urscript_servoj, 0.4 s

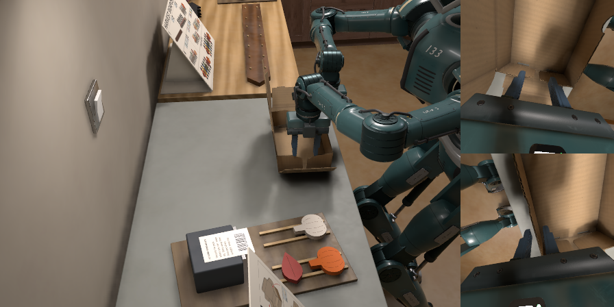R joints 79 30 -86 119 79 -93 -2, 360 -67 55, 4 0 -100, 100 1 4, 24. L joints 95 32 -99 105 92 -82 -17, 435 98 74, 2 0 -100, -100 -1 -2, 48. Torso joints 343. Base. Camera 606 1173 927, 3 -78 -62, -100 0 -5
servoj([1.3837, 0.5207, -1.4980, 2.0738, 1.3800, -1.6280, -0.0382]) # right
rq_move(200) # right
servoj([1.6641, 0.5549, -1.7359, 1.8271, 1.6014, -1.4346, -0.2974]) # left
rq_move(144) # left
set_torso([0.343])
set_base([0.000, 0.000, 0.0000])

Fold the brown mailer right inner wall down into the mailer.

servoj([1.4928, 0.5734, -1.3449, 2.0854, 1.5922, -1.7308, 0.0038]) # right
servoj([1.6542, 0.5525, -1.7413, 1.8174, 1.6004, -1.4282, -0.3064]) # left
rq_move(142) # left
set_base([0.000, 0.000, -0.0003])
